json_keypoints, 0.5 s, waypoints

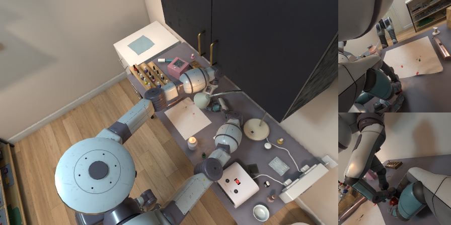R 828 326 15, -58 68 -45, 77 64 -1, 11, tips 22 36 153, 23 79 155, 9 56 79. L 826 336 48, 0 0 -100, 91 42 0, 0, tips 35 -61 149, 36 -72 156, 7 -49 145. Base. Camera 316 -329 1339, 17 50 -85, 83 -54 -16
{"right": {"points": [897.2, 244.2, 69.1, 816.1, 316.3, 15.5, 840.1, 336.4, 15.3], "thumb": [21.9, 35.6, 153.2], "index": [23.3, 78.6, 154.9], "middle": [9.2, 56.0, 78.7]}, "left": {"points": [826.2, 335.9, 168.5, 834.8, 340.2, 48.4, 816.6, 331.9, 48.5], "thumb": [35.0, -60.7, 148.6], "index": [35.6, -72.2, 155.7], "middle": [7.0, -48.5, 144.8]}, "base": [0.0, 0.0, 0.000]}

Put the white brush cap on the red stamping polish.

{"right": {"points": [895.9, 246.5, 68.0, 818.6, 321.8, 14.5, 833.9, 334.7, 14.3], "thumb": [22.5, 51.1, 150.1], "index": [25.0, 64.2, 151.0], "middle": [9.0, 55.1, 79.3]}, "left": {"points": [826.3, 334.4, 166.6, 835.2, 338.0, 46.6, 816.9, 330.1, 46.7], "thumb": [29.0, -69.2, 145.4], "index": [31.6, -57.3, 150.4], "middle": [7.9, -55.7, 148.8]}, "base": [0.1, -0.4, 0.000]}
